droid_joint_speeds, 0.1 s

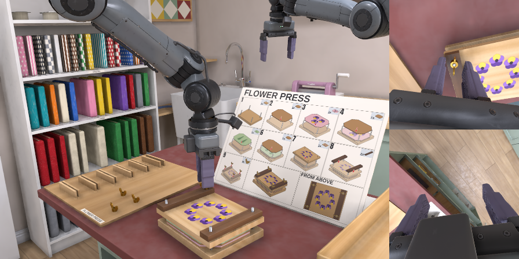R joints 43 -6 -12 68 0 -102 14, 662 -126 1200, 16 -3 -99, -2 -100 3, 94. L joints 44 56 -97 109 -51 -37 -140, 265 270 944, 0 0 -100, -100 2 0, 30. Torso joints 772. Base. Camera -509 491 1286, 94 -24 -26, -26 -96 -4

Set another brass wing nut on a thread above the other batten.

[0.00, 0.00, 0.00, 0.00, 0.00, 0.00, 0.00, 0.00, 0.03, 0.04, 0.03, 0.09, -0.09, 0.00, 0.11, 0.68, 0.001, 0.000, 0.000, 0.00]
